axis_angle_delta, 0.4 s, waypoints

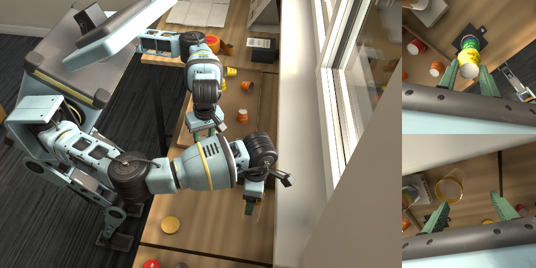R 658 -302 172, -1 1 -100, 0 -100 -1, 78. L 492 -100 164, -1 1 -100, -85 -52 1, 39. Base. Camera 614 -846 1002, -12 67 -73, 98 17 0

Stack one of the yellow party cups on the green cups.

right position: 0.0 0.0 0.1
left position: 0.2 -0.5 -0.7; rotation: -0.38 -0.59 0.71 1.1; gripper: 3.8
base: 0.0 0.0 0.0
